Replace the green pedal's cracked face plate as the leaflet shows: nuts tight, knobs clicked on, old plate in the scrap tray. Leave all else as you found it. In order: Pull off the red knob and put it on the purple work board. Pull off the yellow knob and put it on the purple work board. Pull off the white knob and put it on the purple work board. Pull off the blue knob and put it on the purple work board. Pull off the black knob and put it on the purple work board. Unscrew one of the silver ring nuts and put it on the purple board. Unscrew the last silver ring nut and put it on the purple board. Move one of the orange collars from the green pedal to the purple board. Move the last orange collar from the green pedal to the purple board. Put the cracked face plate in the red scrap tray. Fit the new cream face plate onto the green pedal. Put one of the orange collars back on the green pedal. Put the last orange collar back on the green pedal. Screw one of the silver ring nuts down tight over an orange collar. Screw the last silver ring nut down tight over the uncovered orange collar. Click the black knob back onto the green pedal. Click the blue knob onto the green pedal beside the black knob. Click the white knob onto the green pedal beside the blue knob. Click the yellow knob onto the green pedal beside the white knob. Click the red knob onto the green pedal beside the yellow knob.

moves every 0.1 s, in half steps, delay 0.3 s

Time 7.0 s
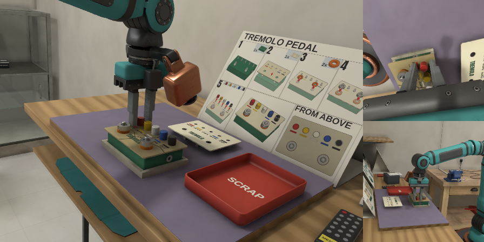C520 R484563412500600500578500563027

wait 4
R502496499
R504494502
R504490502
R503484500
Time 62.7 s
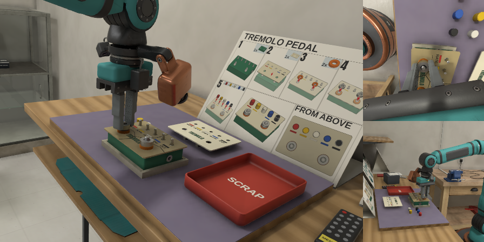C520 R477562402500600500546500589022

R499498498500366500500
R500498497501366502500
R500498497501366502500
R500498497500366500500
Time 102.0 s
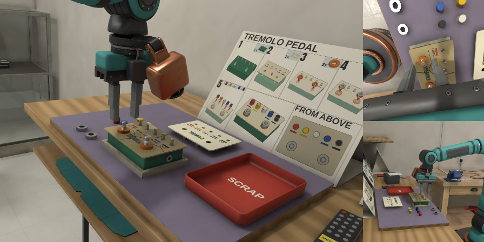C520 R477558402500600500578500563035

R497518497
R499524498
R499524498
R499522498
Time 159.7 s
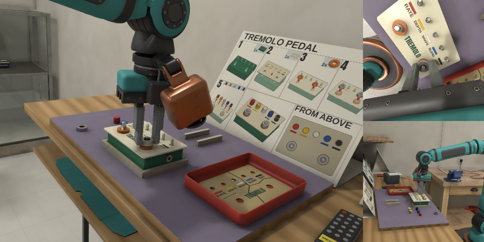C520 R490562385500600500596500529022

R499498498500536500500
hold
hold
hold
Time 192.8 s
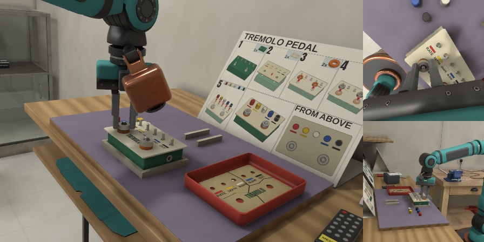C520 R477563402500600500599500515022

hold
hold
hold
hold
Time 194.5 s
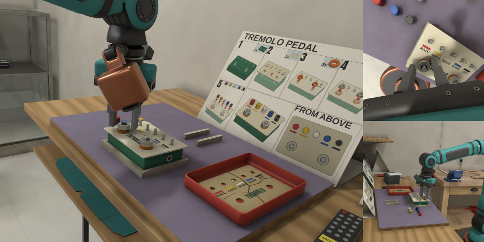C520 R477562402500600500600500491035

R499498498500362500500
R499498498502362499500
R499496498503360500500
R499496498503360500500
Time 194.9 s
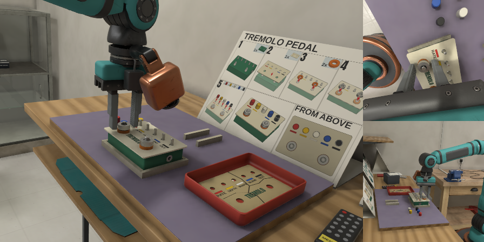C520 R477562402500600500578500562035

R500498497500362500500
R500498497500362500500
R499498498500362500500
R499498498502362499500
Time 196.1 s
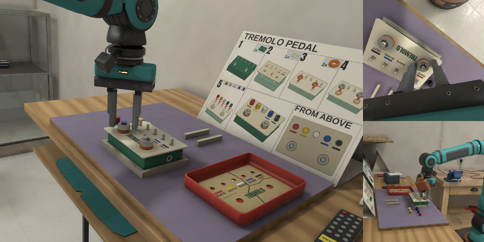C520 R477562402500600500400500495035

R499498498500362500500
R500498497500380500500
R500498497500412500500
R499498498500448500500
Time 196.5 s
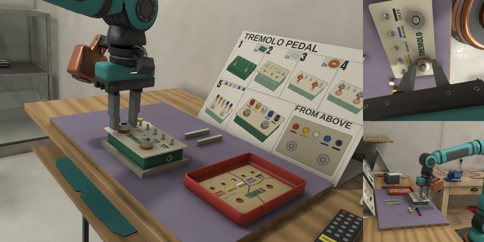C520 R477562402500600500437500423035

hold
R499496498
hold
R500498497500500500465
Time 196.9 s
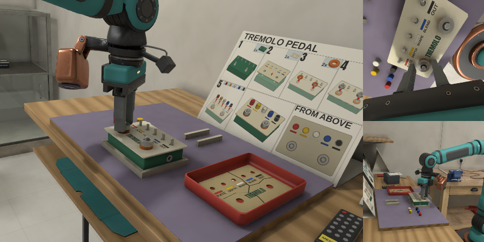C520 R477562402500600501482501402035

R499498498
R499498498
hold
hold
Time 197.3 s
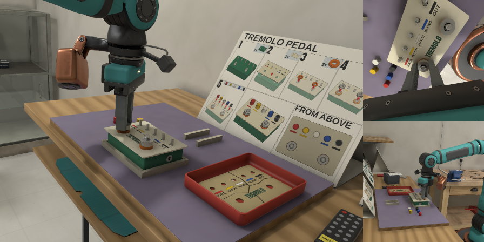C520 R477562402500600501483501401023

hold
R499498498500548500500
R499498498500594500500
R499498498500628500500
R499498498500634500500
R499498498500638500500
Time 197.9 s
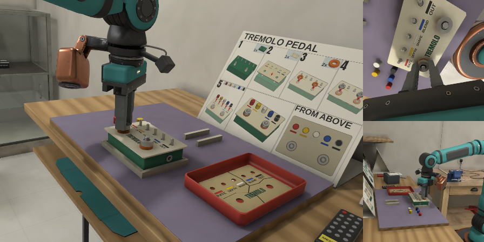C520 R477562402500600500469500405022

R499498498500638500500
R499498498500638500500
R499498498500638500500
R499498498500638500500
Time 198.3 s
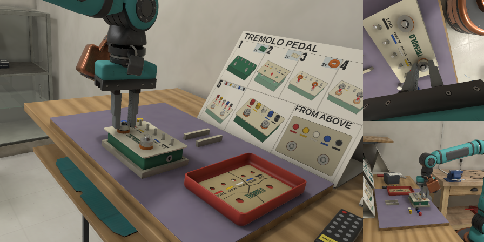C520 R477562402500600500410500457022

R499498498500638500500
R499498498500638500500
R499498498500638500500
R497498500500640500500
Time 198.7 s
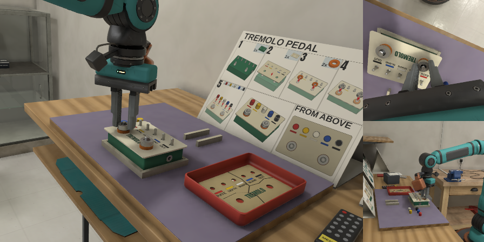C520 R477562402500600500407500538022

R497498500500640500500
R497498500500638500500
R497498500500638500500
R497498500500638500500
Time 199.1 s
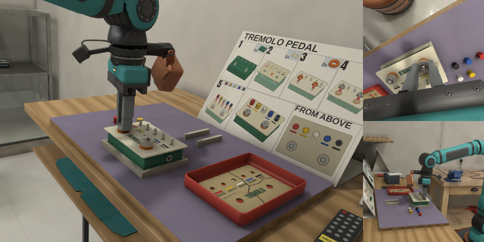C520 R477562402500600500466500594022

R497498500500638500500
R497498500500638500500
R497498500500638500500
R497498500500638500500
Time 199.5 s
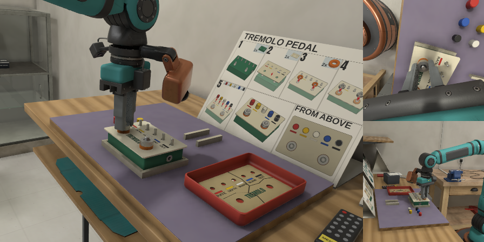C520 R477562402500600500547500588022

R497498500500634500500
R497498500500604500500
R497498500500570500500
R497498500500534500500
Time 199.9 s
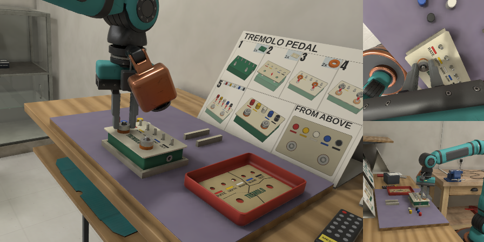C520 R477562402500600500597500524022

R497498500500514500500
hold
hold
hold
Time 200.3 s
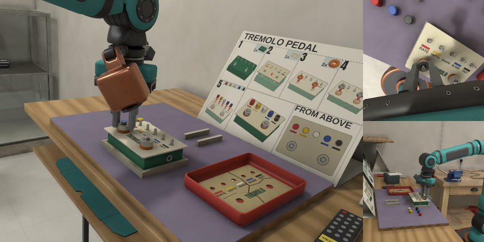C520 R477562402500600500599500484022

R498498501500500500513
hold
hold
R499498498
R497498497500474500500
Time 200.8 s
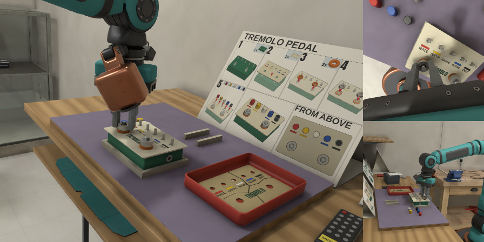C520 R477562402500600500598500483022

R497498497500430500500
R499498498500390500500
R500498497500370500500
R500498497502364499500
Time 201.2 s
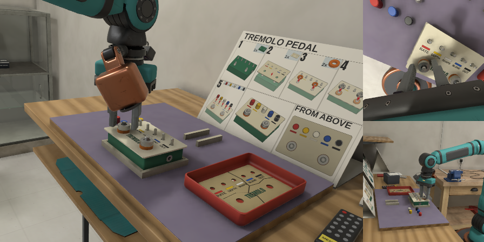C520 R477562402500600500599500486035

R499496498502364499500
R499496498500362500500
R499498498500362500500
R499498498500362500500
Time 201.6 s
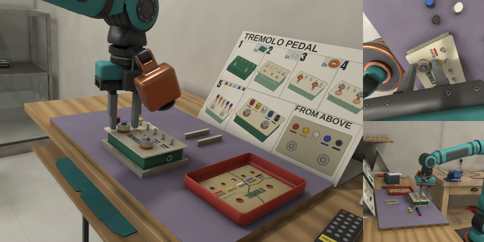C520 R477563402500600500584500554035

R499498498501364502500
R499498498501364502500
R500498497503364500500
R500498497502362499500
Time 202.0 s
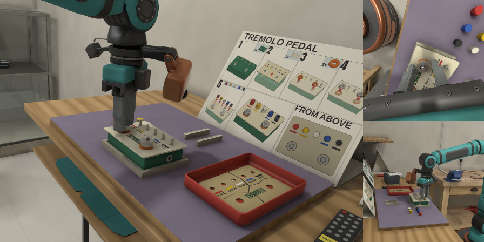C520 R477563402500600500517500599035

R499496496502362499500
R499498498500362500500
R499498498500364500500
R499498498500364500500
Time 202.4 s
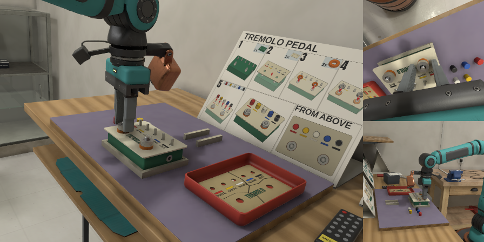C520 R477563402500600500439500579035

R499496498500364500500
R499496498500362500500
R499498498500362500500
R500498497500364500500
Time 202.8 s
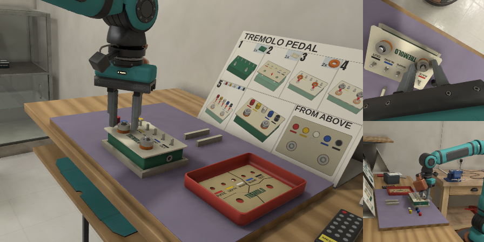C520 R477563402500600500400500509035

R500498497500364500500
R500498497498364501500
R499498498498362501500
R499498498500362500500
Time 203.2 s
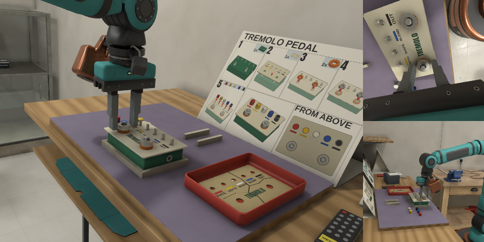C520 R477563402501600500427501432035

R499498498500362500500
R499498498500382500500
R499498498500414500500
R499498498500450500500
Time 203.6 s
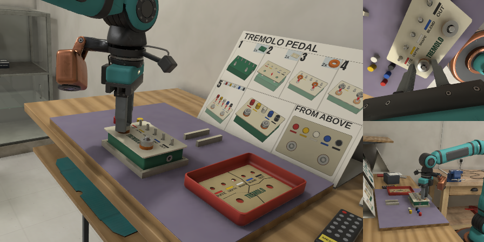C520 R477563402500600500500500400035

hold
hold
hold
R499496498500500500465
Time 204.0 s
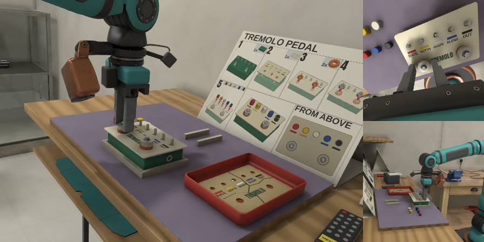C520 R477563402500600501555501417035

hold
hold
hold
hold
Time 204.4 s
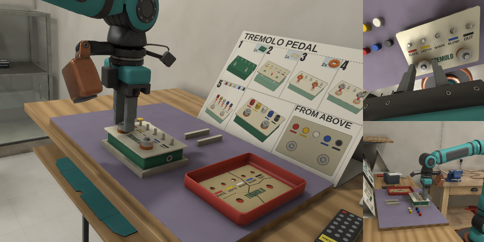C520 R477562402500600500558500418026

hold
R499498498500546500500
R499498498500590500500
R499498498500622500500
R499498498500630500500
R497498500500632500500
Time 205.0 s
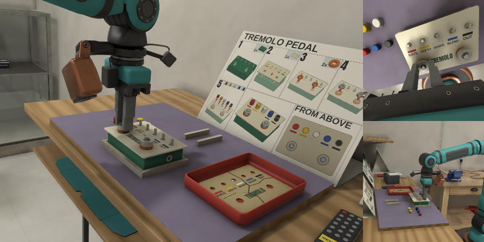C520 R477562402500600500553501415022

R497498500500634500500
R497498500500634500500
R499498498500634500500
R499498498500632500500
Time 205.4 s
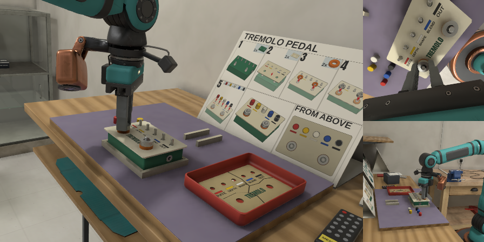C520 R477562402500600500480500402022

R499498498500632500500
R499498498500632500500
R497498500501634502500
R497498500500634500500
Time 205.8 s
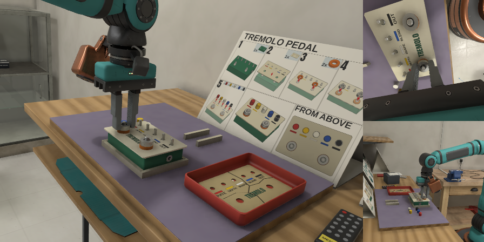C520 R477563402500600500415500447022

R497498500500634500500
R497498500500632500500
R499498498500632500500
R499498498500632500500
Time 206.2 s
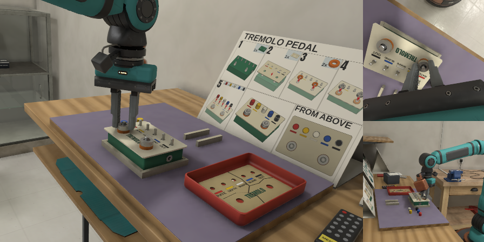C520 R477563402500600500403500524022

R499498498500634500500
R497498500500634500500
R497498500500634500500
R497498500500634500500
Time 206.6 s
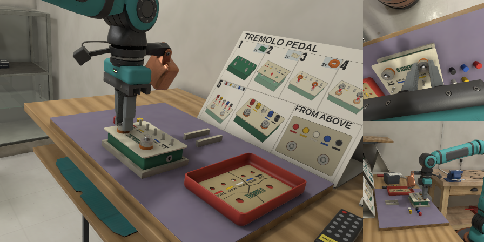C520 R477563402500600500450500586022

R497498500500632500500
R497498500500632500500
R497498500500628500500
R497498500500602500500
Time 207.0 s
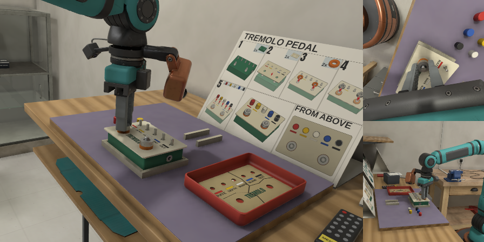C520 R477563402500600500528500596022

R499498498500568500500
R499498498500538500500
hold
hold
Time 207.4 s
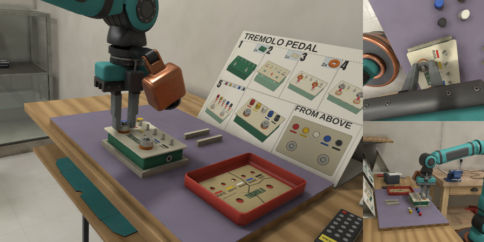C520 R477563402500600500585500553023

hold
hold
R499498498500502500512
hold
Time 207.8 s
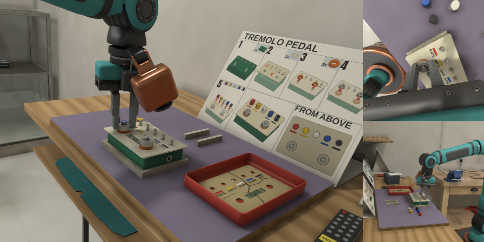C520 R477563402500600500592500539024

hold
hold
R500490497
R500478497
R499470508500498500500
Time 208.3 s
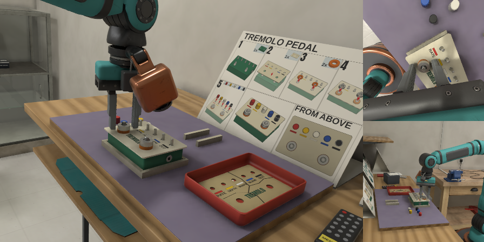C520 R477563402500600500592500538036

R499472530500492500500
R501486557500484500497
R503506580500476500500
R502520588500472500495
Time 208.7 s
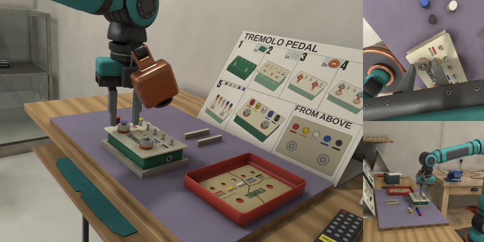C520 R477560402500600500592500538036

R501530587500468500500
R500534571503472500500
R501536550503476500500
R501532528503484500500
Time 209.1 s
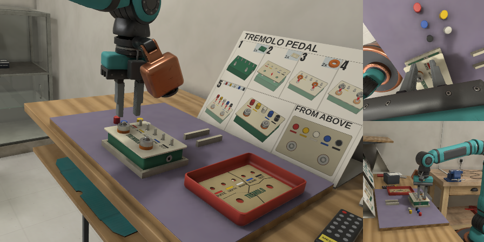C520 R477560414500600499587500549028

R499522511
R500514503
hold
R499500498500500500500
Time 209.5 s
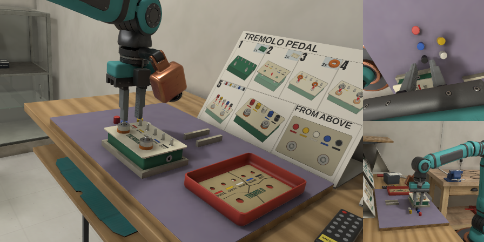C520 R478567425500600500579500562028

hold
hold
R500498497
hold
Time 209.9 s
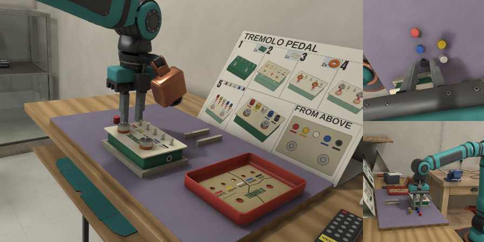C520 R478569425500600500578500563028

hold
R500498497
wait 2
R502506496
R500514494
R500522494
R500524497
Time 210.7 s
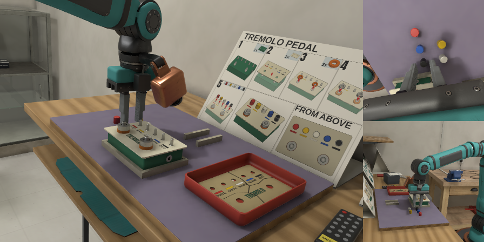C520 R478569425500600500578500563028

R500520497
R499514498
hold
hold
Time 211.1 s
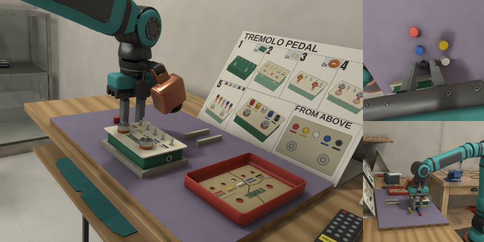C520 R478573425500600500578500563028

hold
R500498497500500500473
hold
hold
hold
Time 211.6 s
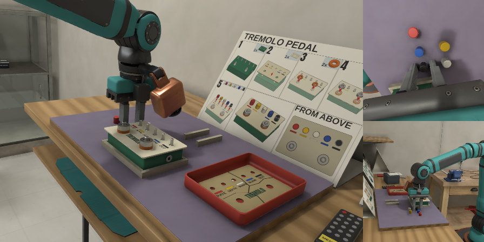C520 R478574425500600500578500563028

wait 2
R499484498
R500472497
R505452490
R510440481
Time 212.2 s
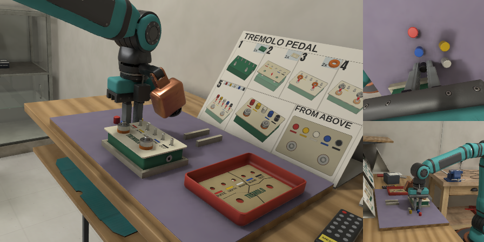C520 R478574425500600500578500563015

R524432461
R538432440
R554438422
R560448411
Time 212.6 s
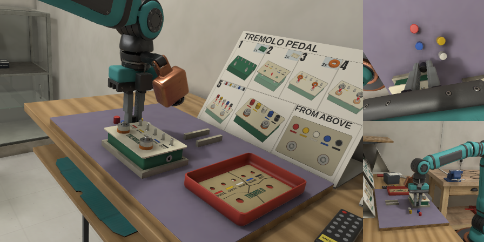C520 R479567423500600500578500563015

R565462404
R567472403
R564486405
R557500413
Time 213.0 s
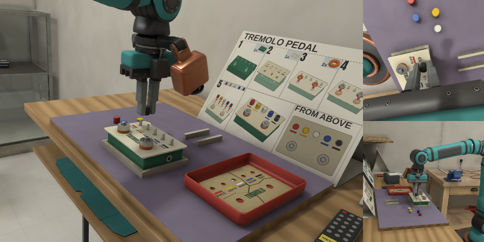C520 R488557410500600501578500563015

R545516432
R530526453
R516526476
R506518489
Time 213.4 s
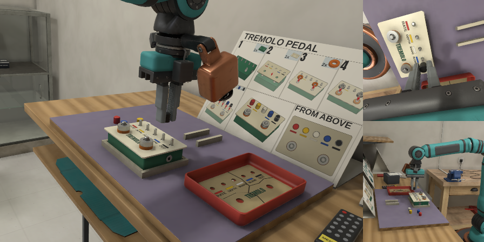C520 R499555395499600501578500563015

hold
R499504498
hold
hold
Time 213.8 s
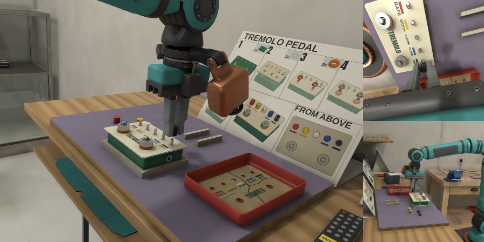C520 R502559390500600500578500563015

hold
hold
hold
R497496500
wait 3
R499502498
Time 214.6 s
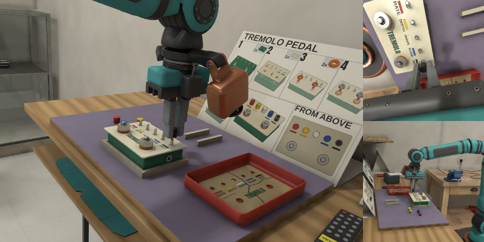C520 R502560390500600500578500563015

R499508498
R499518498
R499522498
R499524498
R499520498
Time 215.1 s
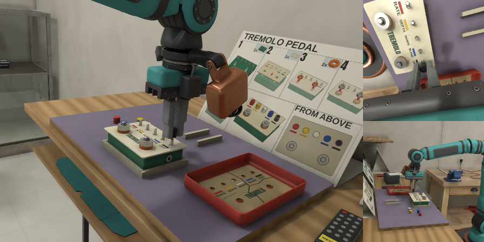C520 R502560391500600500578500563015

R499516498
R499514498
hold
hold
